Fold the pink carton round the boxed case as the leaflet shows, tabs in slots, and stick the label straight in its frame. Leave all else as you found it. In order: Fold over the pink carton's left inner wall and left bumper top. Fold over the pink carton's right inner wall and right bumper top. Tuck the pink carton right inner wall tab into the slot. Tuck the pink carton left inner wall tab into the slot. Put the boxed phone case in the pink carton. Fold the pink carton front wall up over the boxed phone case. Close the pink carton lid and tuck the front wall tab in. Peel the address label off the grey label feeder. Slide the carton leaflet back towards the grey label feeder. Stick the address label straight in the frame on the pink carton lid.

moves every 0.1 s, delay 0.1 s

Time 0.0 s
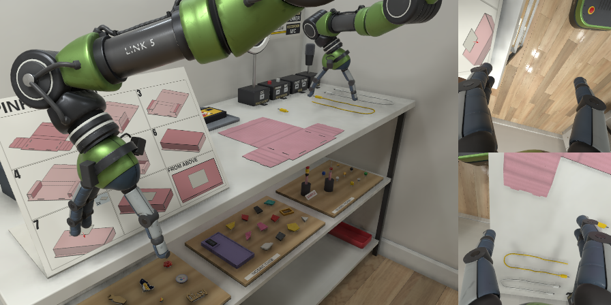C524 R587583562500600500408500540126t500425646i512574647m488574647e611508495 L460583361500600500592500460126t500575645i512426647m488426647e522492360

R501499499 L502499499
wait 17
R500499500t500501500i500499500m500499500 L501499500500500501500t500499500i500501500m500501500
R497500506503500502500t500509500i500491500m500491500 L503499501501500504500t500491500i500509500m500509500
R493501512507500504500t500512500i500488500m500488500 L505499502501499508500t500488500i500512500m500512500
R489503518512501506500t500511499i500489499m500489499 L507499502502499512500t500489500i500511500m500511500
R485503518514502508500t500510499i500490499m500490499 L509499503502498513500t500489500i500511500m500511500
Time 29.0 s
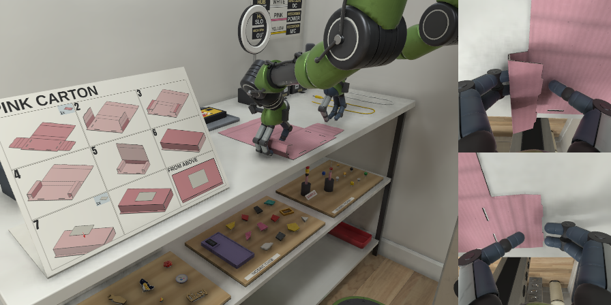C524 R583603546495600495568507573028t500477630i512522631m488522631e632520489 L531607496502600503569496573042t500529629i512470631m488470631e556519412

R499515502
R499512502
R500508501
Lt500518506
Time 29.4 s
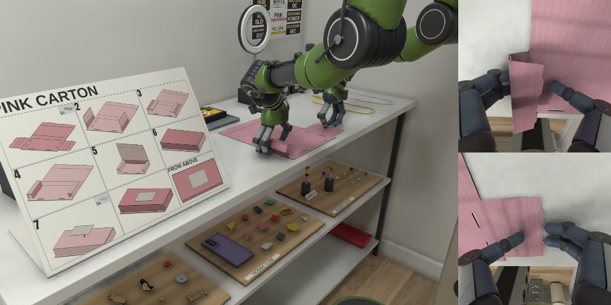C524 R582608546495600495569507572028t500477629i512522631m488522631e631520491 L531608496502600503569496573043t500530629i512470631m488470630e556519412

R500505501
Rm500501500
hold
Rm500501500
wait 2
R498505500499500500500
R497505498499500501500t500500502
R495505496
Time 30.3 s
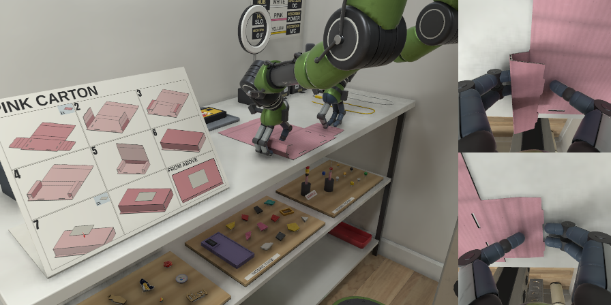C524 R582608546494600494569508572027t500478629i512522630m488522630e631520491 L531608496502600503569496573043t500531629i512470631m488470630e556519413

R495505496
R495505496t500497502
Rt500495502i500499500
Ri500498500m500499500
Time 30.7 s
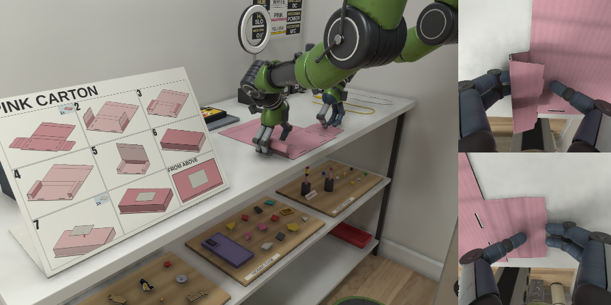C524 R581608545494600495569508572027t500480629i512524631m488523630e631520490 L531608496502600503569496573043t500530629i512470631m488470630e556519413

Rt500495503i500497500 Li500500499
Rt500495503i500496500m500498500
Rm500497500 Lt500517507
Ri500495499
Rt500494502
R498504498500500498500i500494499
R497501498503500496500m500496500
R496499497506499494500t500495503
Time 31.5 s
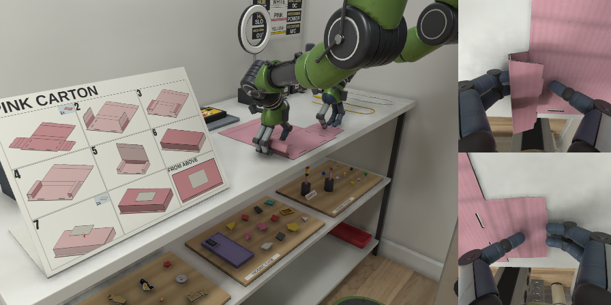C524 R581608545494600495569508572030t500477629i512524631m488523631e631520490 L531608496502600503569496573042t500530629i512470630m488470630e556519413

R496499497508499492500i500494499
R496500497510500490500i500493498
R497501497510500489500i500492497m500495498 Lt500518506
R496501497512500488500t500497502
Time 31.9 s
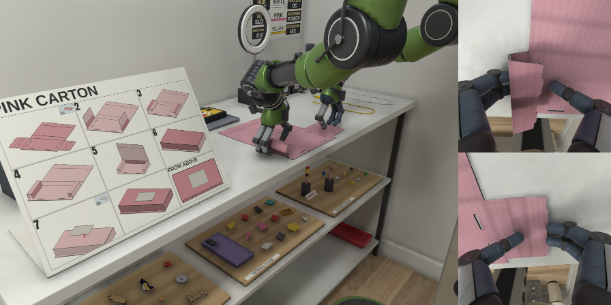C524 R581607545502600503569497572031t500476630i512525632m488524632e632520487 L531608496502600503569496573042t500529629i512470630m488470630e556519412

R496501496513500486500i500491497m500494498 Lt500519506
R495500496515500485500i500491496m500494497
R495500495515500485500t500497502i500490496
R495501496513500488500i500490495m500493496
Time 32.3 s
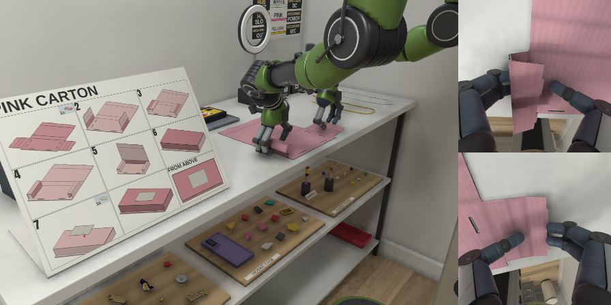C524 R581606545518597519567474570031t500477630i512525632m488524632e635520484 L531608496502600503569496573043t500530629i512470630m488470630e556519413

R496502497508500492500i500489495
Rm500492496
Ri500489495m500493496
Ri500489495m500493496
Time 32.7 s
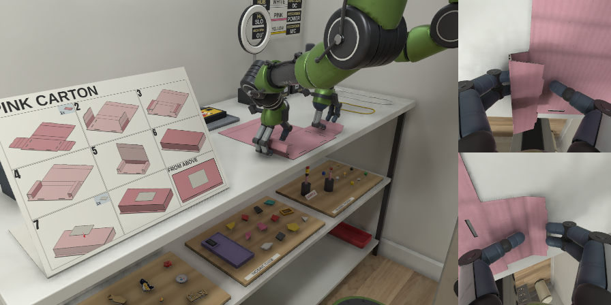C524 R581605544526592528564462567029t500477630i512524631m488523631e635520484 L531608496502600503569496573043t500530629i512470630m488470630e556519413

Ri500489495m500493496
Ri500489495m500493496
Rt500496501m500493496
hold
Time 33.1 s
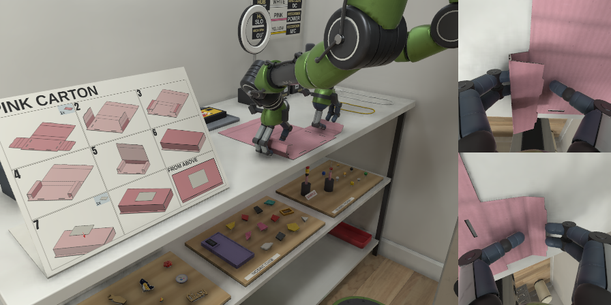C524 R581605545526592528564462567029t500477630i512523630m488522630e635520483 L531608496502600503569496573043t500530629i512470630m488470630e556519413

R496503497502500497500
R495501496503499496500t500497501m500493497
R492498493499499500500i500489496
R490497491494499505500
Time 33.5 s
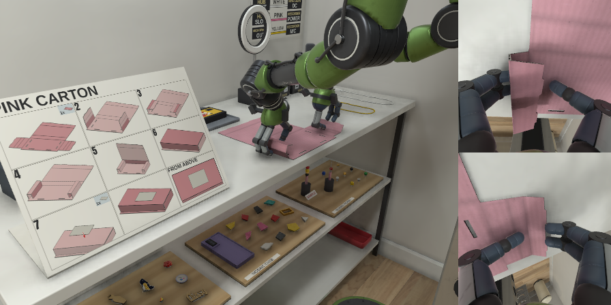C524 R580604544528591530563459566030t500475630i512523630m488522630e635520483 L531608496502600503569497573043t500530628i512470630m488470630e556519413

R489497489488500511500t500501500
R488500489484500514500t500503499
R488505488482500516500m500494499
R488510489483500516500i500495500m500498501
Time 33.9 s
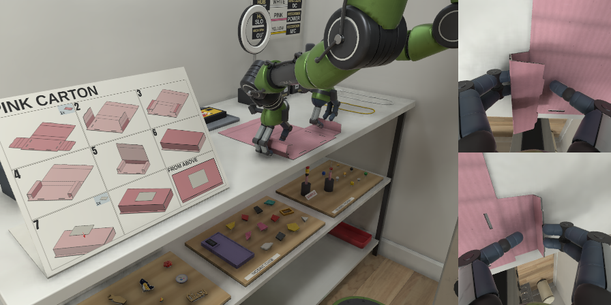C524 R577603540517597519567474570023t500476630i512515626m488516626e635520483 L531608496502600503568496573044t500531629i512470630m488470630e556519412

R489512490483500516500i500499502m500502503
R491513492484500515500i500502503m500504504
R494510495489500511500i500504503m500505504 Lt500516506
R497508498494500506500i500505503m500506504 Lt500516507
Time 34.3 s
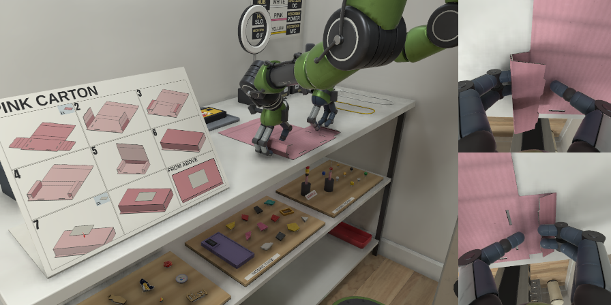C524 R573606536501600501569499572021t500477630i512514628m488516628e633520485 L531608496502600503569496573044t500531628i512470630m488470630e556519412

Ri500507502m500506503
Ri500506501m500506503
Ri500506501m500507503 Lt500516507
Ri500505501
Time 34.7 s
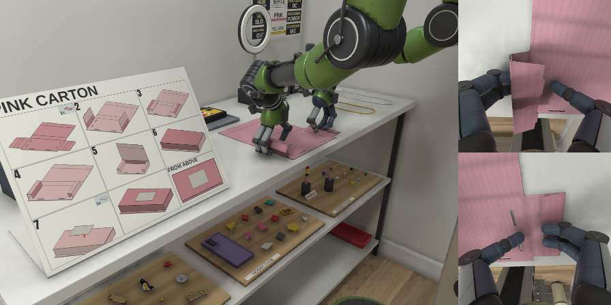C524 R572607536497600498569503572025t500477630i512519630m488518630e633520486 L531608496502600503569496573043t500530629i512470630m488470630e556519412

Rm500507503
Ri500504502m500507503
R501499503500500499500m500507503
R502492504502500498500m500507503 Lt500516507
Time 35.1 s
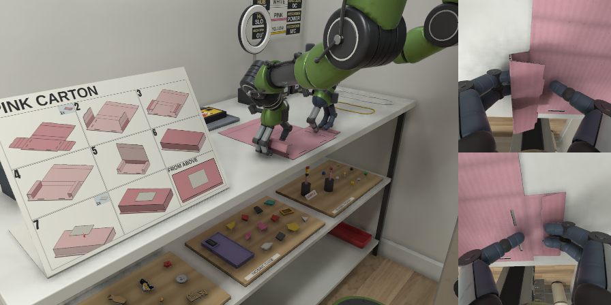C524 R573607536498600498569503572028t500477630i512523630m488522630e633520486 L531608496502600503569496573043t500530629i512470630m488470630e556519413

R506488508502500498500m500506502
R511487513i500499500
R515494516499500500500i500498499m500501500
R515504518497500502500m500496499
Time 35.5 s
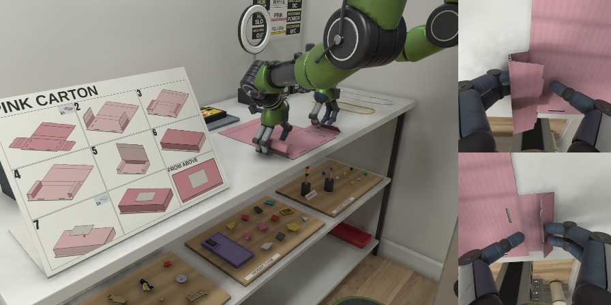C524 R576603539499600500569501572032t500477630i512524631m488527632e634520485 L531608496502600503569496573043t500530629i512470630m488470630e556519413

R512512514496500504500m500495498
R505517507495500505500
R499516501496500504500
R495512497497500503500
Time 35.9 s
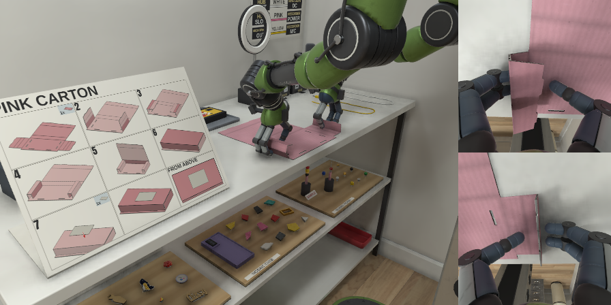C524 R578607542494600495569508572029t500477630i512523631m488523631e632520488 L531608496502600503569496573043t500530629i512470630m488470630e556519412

R494507495
R494505495
R495505495
Rt500498501i500499501m500499501
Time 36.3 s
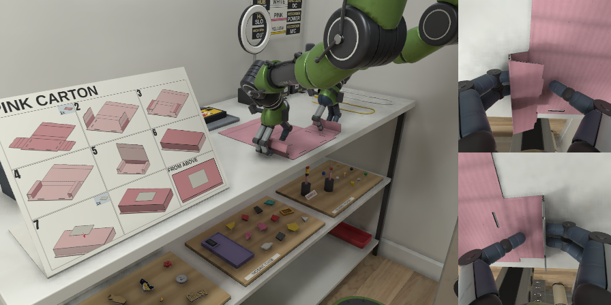C524 R577608540493600494569509572028t500478629i512523630m488523630e632520489 L531608496502600503569496573042t500530629i512470630m488470630e556519413

hold
hold
R498505498t500498501i500498501 Lt500517507
Ri500497501
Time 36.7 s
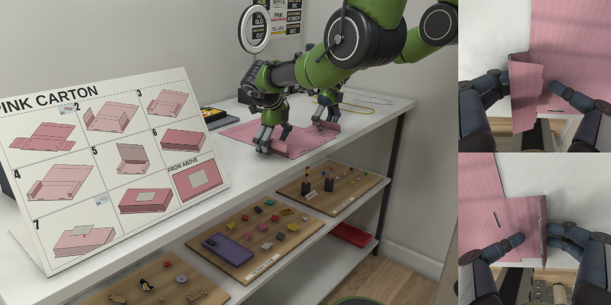C524 R576608540493600494569509572029t500478629i512524630m488524630e632520488 L531608496502600503569496573042t500529629i512470630m488470630e556519413

Rt500497502m500497502
R498504498
R498504498500500499500m500497501 Lt500518507
R497503497503500496500i500497500m500497501
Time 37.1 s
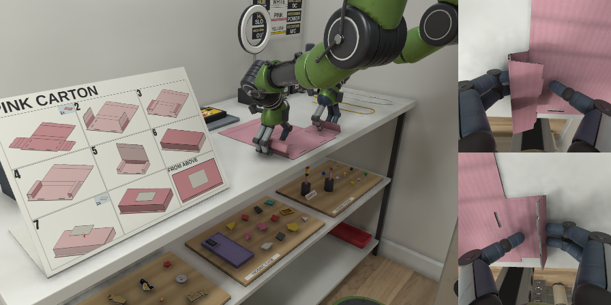C524 R576607540493600494569509572029t500477630i512523631m488523631e632520488 L531608496502600503569496573042t500529629i512470630m488470630e556519413

R496501496506500493500i500496500
R496500496509500490500m500496500
R496498496510500489500
R496498496511500489500i500495498m500495498
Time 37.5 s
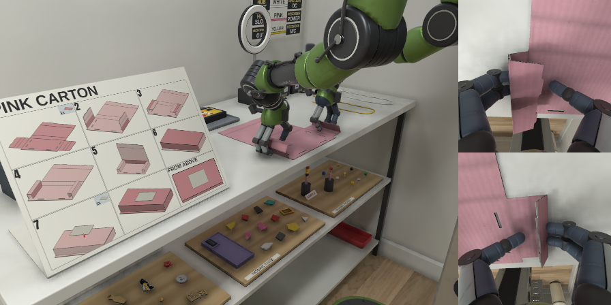C524 R576607540502600503569496572029t500477629i512524633m488524633e633520486 L531608496502600503569496573042t500529629i512470630m488470630e556519413

R496497496511500489500i500494497
R495496495510500490500m500494497
R494496494508500492500i500493496m500493496
R493496493
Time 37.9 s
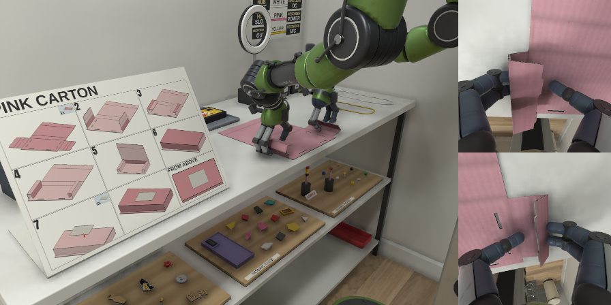C524 R576605539513598514568481571033t500476631i512525633m488525633e635520484 L531608496502600503569496573042t500529628i512470630m488470630e556519412

R491496492t500500499i500491495m500491495
R489497490498500501500t500501499 Lt500519506
R489498490496500503500t500502499i500488494m500488494
R495497495495499504500i500486494m500486494
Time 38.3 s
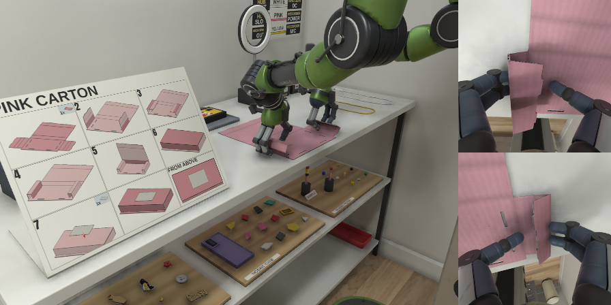C524 R574604538514598515568479571034t500476630i512527632m488527632e635520483 L531608496502600503569497573042t500529628i512470630m488470630e556519413

R503496504496500504500i500490496m500490496
R510498511494500506500
R514503515492500508500i500499500m500499500
R514510516489500510500i500505503m500505503
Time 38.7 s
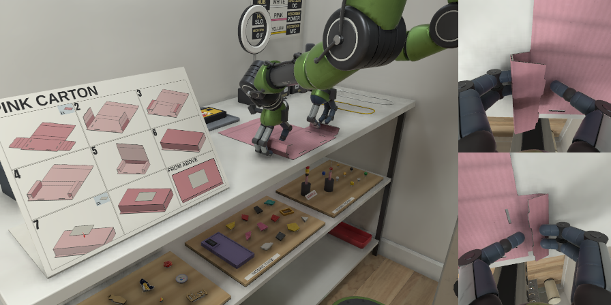C524 R575603538507599508568489572021t500477630i512515627m488515627e635520483 L531608496502600503569496573044t500531628i512470630m488470630e556519412

R512515514488500511500i500507504m500507504
R503514506490500510500i500506503m500506503 Lt500516507
R495512497493500507500
R490507492495500505500 Lt500516507
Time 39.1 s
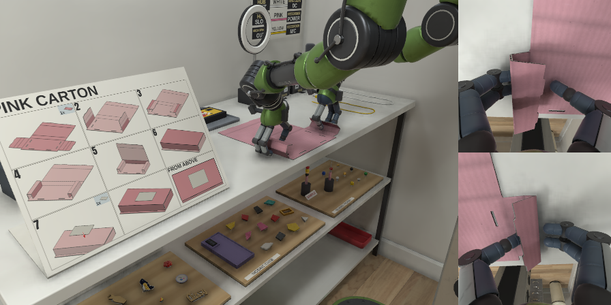C524 R577607541496600497569505572027t500477630i512521631m488521630e632520487 L531608496502600503569496573043t500530628i512470630m488470630e556519412

R490504490
R490504490
R491504491
R493504494t500499501
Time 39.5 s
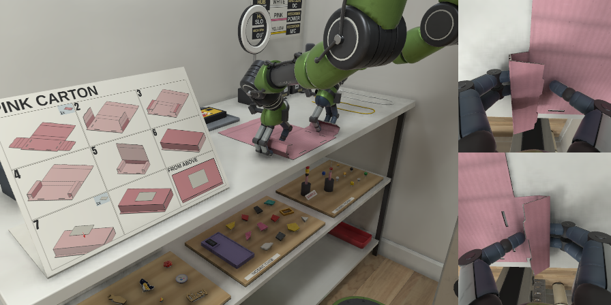C524 R574608538494600494569508572027t500478629i512522631m488522630e632520488 L531608496502600503569496573043t500530628i512470630m488470630e556519413

Rt500498501
Lt500517507
R498505498t500497501i500497500m500497500
hold
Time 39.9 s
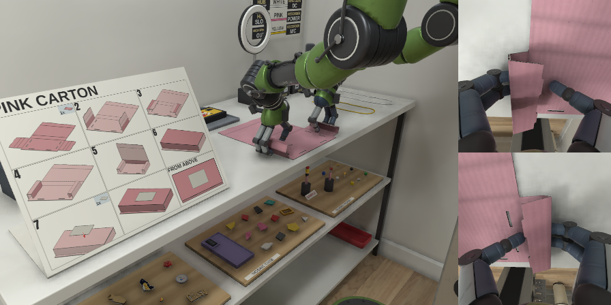C524 R573608537494600494569508572029t500478629i512524631m488524631e632520487 L531608496502600503569496573042t500530628i512470630m488470630e556519413

Ri500496500m500496500
Rt500500501i500498500m500498500
Rt500503499i500497499m500497499
Rt500504499i500496499
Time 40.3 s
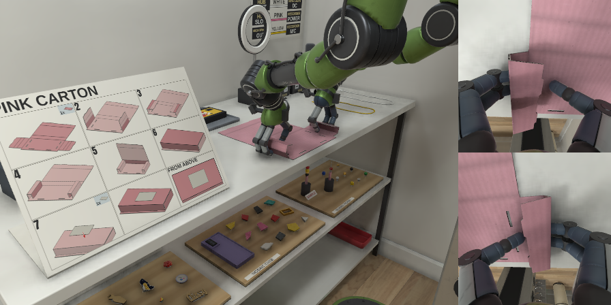C524 R573608537494600494569508572030t500478629i512525631m488525630e632520487 L531608496502600503569496573042t500530628i512470630m488470630e556519413

R498504498500500499500i500496499
R497503498503500497500t500502499
R497502497506500494500
R496500497509500490500i500497500
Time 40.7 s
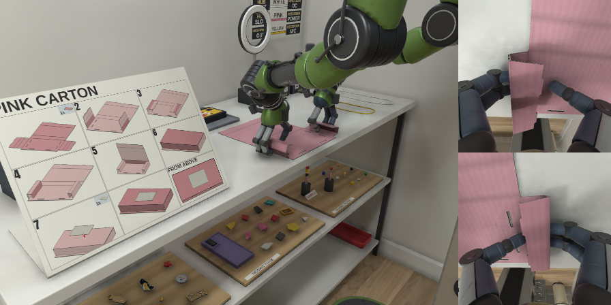C524 R573608537496600497569504572027t500481627i512525630m488525630e633520486 L531608496502600503569496573042t500530628i512470630m488470630e556519413

R496497497512500487500t500499501 Lt500518507
R496495496514500486500
R495494496514500487500
R494493495510500490500m500496499
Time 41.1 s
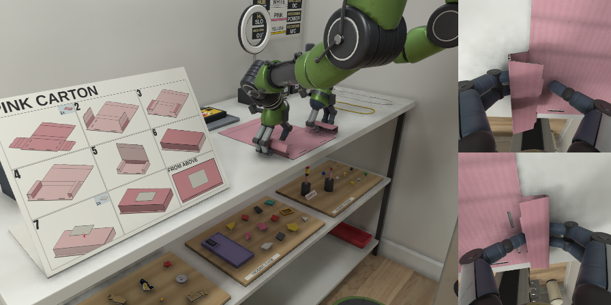C524 R573607536509599509568487572028t500481628i512526631m488526631e634520485 L531608496502600503569496573042t500530628i512470630m488470630e556519412

R494492494t500496501
R495494495i500495499m500495499
Ri500494499m500494499
Ri500493499m500493499
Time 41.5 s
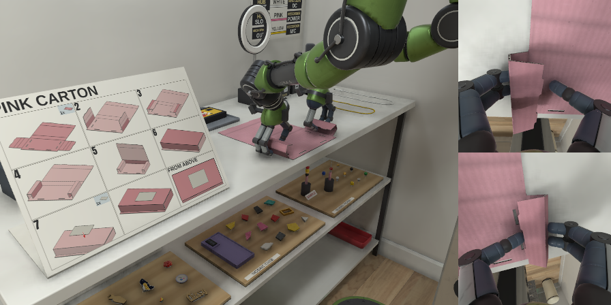C524 R571604535515598516567478571031t500477629i512525631m488525631e635520483 L531608496502600503569496573042t500530628i512470630m488470630e556519413

hold
R499501501i500493498 L499501501500500500500
Rm500494498
hold
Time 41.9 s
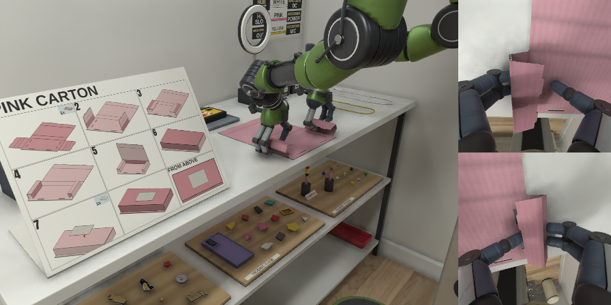C524 R572604535515597516567478571030t500476629i512523631m488523631e635520483 L531607496503600504569495572049t500536632i512470630m488470630e556519412

Ri500494498m500494498
Rt500501501m500494499 Lt500507501
Lt500505501
Lt500494500i500502500m500503500
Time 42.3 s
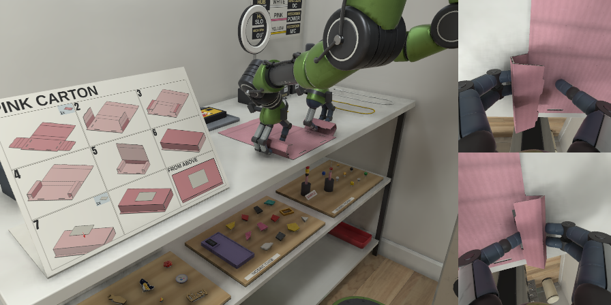C524 R572604535515597516567478570028t500477630i512522630m488522630e636520483 L530607497503600505569495573053t500540633i512470630m488470630e556519412

R498501498i500495499 L502510498496500503500t500487498i500505499m500505499
R498501496 L502518496494499504500t500484496i500507498m500507498
R498501495 L501520494494499504500t500488497
Rt500500499 Lt500491497i500505499
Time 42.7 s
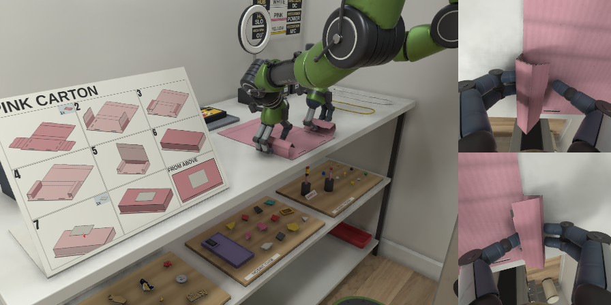C524 R571604535515598516567478571026t500477630i512520630m488520630e636520483 L531608498501600502568497573041t500531628i512474629m488474629e556519413

Ri500498499m500498499 Lt500495499i500503500m500504500
Ri500498500m500498500 L499517491496500502500t500498501i500502501m500502501
L500515492t500501503i500501501
Ri500498500m500498500 Lt500502503i500500501m500501501
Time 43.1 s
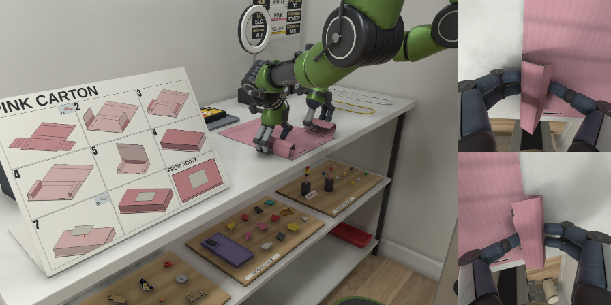C524 R571604535515598516567478571026t500477629i512521630m488521630e636520483 L531608497501600501568499573038t500529625i512474629m488474629e555519414

Ri500498500m500498500 Lt500502504m500500501
Rm500499500
R497501496t500493500i500506500m500506500 Lt500502504i500499501
R492499491498500502500t500492501i500509500m500509500
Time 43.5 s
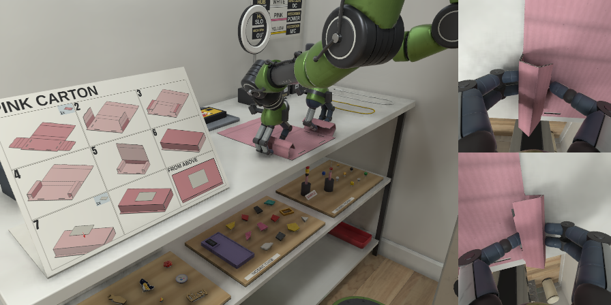C524 R571604534515598516567478571030t500476629i512523631m488523631e636520483 L531608497500600501568499573039t500530625i512474629m488474629e555519414

R489497488497500503500t500493500i500509499m500509499
R488495487495500505500i500506499m500506499
R488495488494500506500
R488495489494500506500i500500499m500500499 Lt500503504m500499501
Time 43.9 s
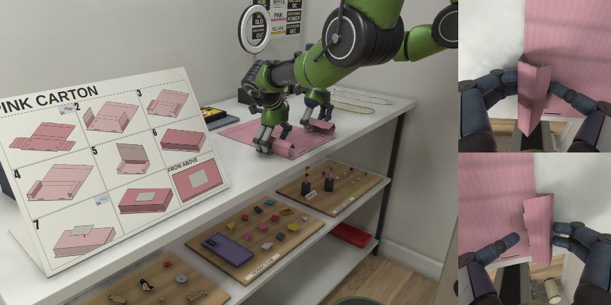C524 R568603531512599512568483571047t500469629i512534631m488534631e636520483 L531608497500600501568499573039t500530625i512474629m488474629e556519414

R489497488493500507500i500498499m500498499
R489499487493500507500i500496499m500496499
R490499491494500506500i500496500m500496500
R494496500497500503500i500496500m500496500
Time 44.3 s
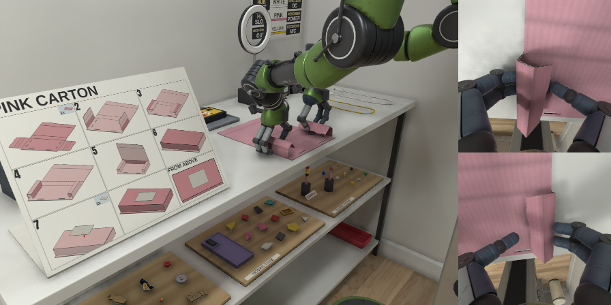C524 R564602527503600504569495572047t500469629i512533630m488533630e636520483 L531608497500600501568499573040t500530625i512474629m488473629e555519414

R497493508500500500500i500496500m500496500
R499491513i500496500m500496500
R500493512
R500496508i500498501m500498501
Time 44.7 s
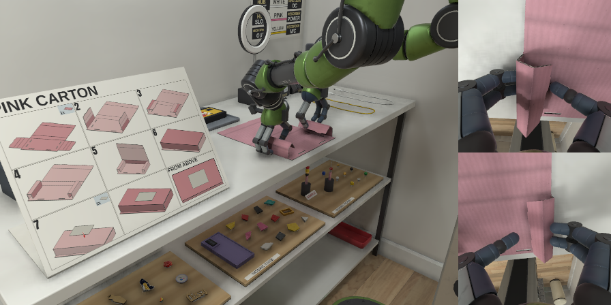C524 R564599530503600504569495572043t500469629i512529630m488529630e635520484 L531608497500600501568499573040t500530625i512474629m488473629e555519414

Ri500499501
Ri500500501m500500501
R499500501
Ri500501500m500501500
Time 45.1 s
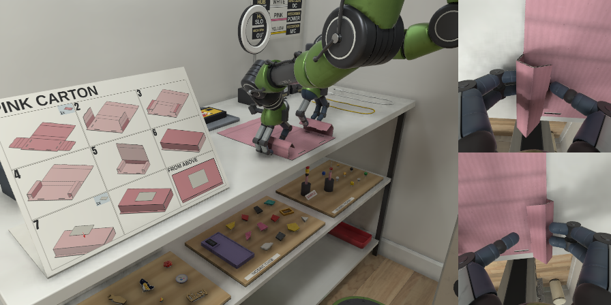C524 R564599531503600504569495572043t500469629i512529631m488529631e634520484 L531608497500600501568499573040t500530625i512474629m488473629e555519414

hold
hold
R498501500
R497501500
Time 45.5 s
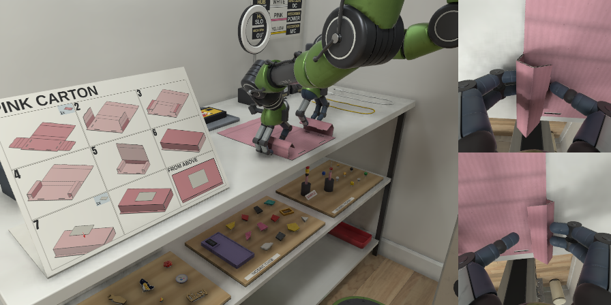C524 R564599531503600504569495572044t500469629i512530631m488530631e634520484 L531608497500600501568499573040t500530625i512474629m488473629e555519414

hold
Ri500500499m500500499
hold
hold
R501500502t500507500i500492500m500492500
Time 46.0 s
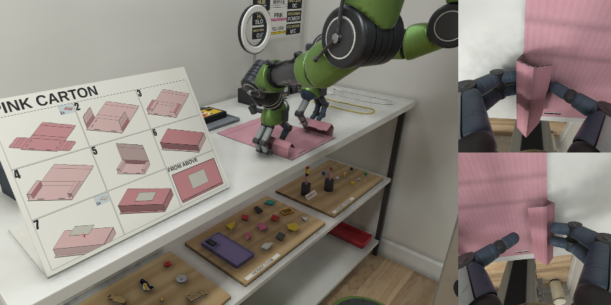C524 R563599531503600504569495572044t500469629i512530630m488530630e634520485 L531608497500600501568499573040t500530625i512474629m488473629e555519414

R502499503t500512500i500488500m500488500
R502499503t500512500i500501500m500501500
Rt500511500
R501500502t500500498i500498499m500498499
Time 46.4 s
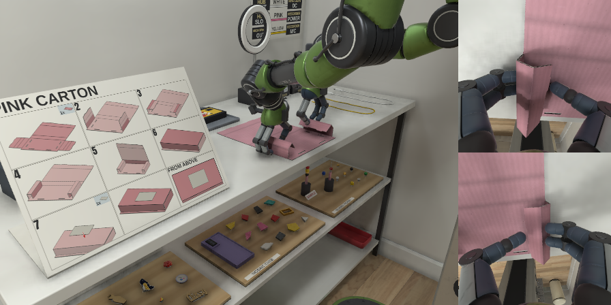C524 R564598532503600504569495572028t500482629i512527630m488527630e634520485 L531608497500600501568499573040t500530625i512474629m488473629e555519414

R501500502501500498500
R501501501502500497500t500498499i500492499m500492499
R500501501504500496500
R501502501506500495500
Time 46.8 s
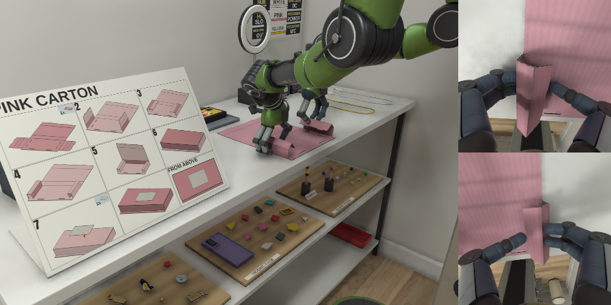C524 R564599532506600506569492572024t500480628i512521630m488521630e634520485 L531608497500600501568499573040t500530625i512474629m488473629e555519414

R501502501507500493500t500501500i500498500m500498500
R501502501510500491500t500501500i500498500m500498500
R500502501511500489500t500501500i500498500
R499502500513500488500t500501500i500498500m500498500
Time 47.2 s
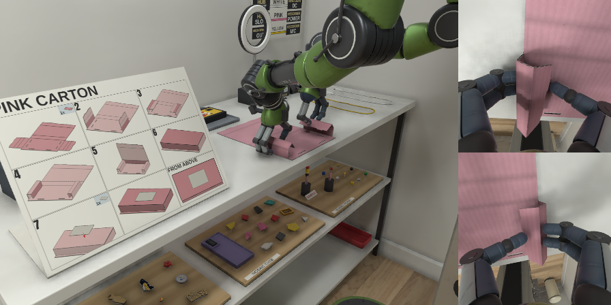C524 R565599533513598514567480571021t500481628i512519630m488519630e634520485 L531608497500600501568499573040t500530625i512474629m488473629e555519414

R499503500512500488500t500501500
R499503499509500491500t500501500i500498500
R499503499t500502500m500498500
hold
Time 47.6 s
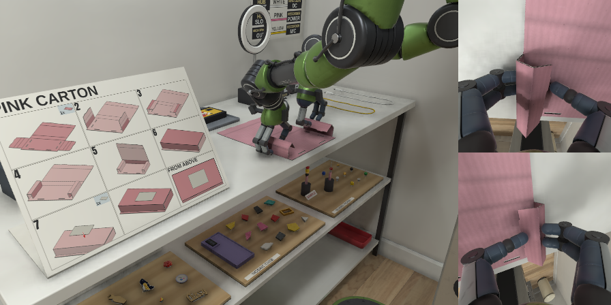C524 R565600533525593527564463567018t500483628i512518630m488518630e633520485 L531608497500600501568499573040t500530625i512474629m488473629e556519414

R499502500i500498500
Rt500501500m500498500
Rt500501500i500498500
Rt500501500
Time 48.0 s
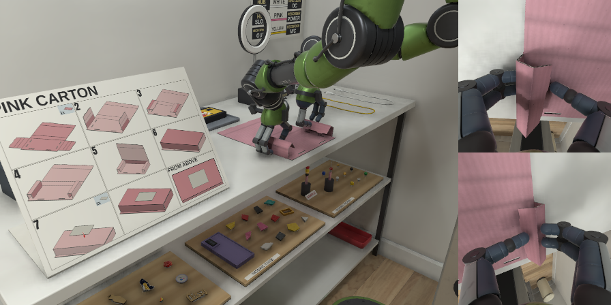C524 R565600533526593527564463567015t500484628i512516629m488516629e633520486 L531608497500600501568499573040t500530625i512474629m488473629e555519414

R499500500t500501500 L499500500500500500500
Rt500501500i500499500m500499500
Rt500501500
Ri500498500m500498500
